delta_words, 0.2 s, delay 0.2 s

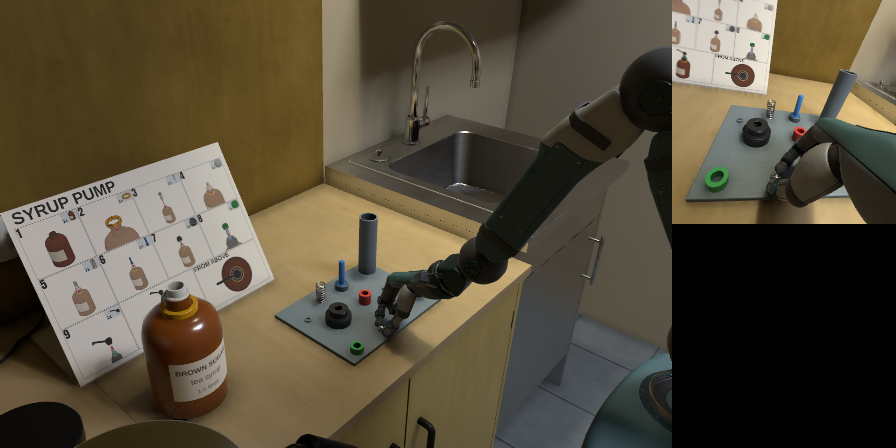R 86 676 865, -44 88 -18, -37 1 93, 3, tips 14 33 124, 16 59 126, 6 44 74. Camera 1500, 0 48 88, 100 0 0

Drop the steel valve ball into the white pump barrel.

R left 10 up 25 near 5 ccw 1 close 3t501508498i501492498m500500495
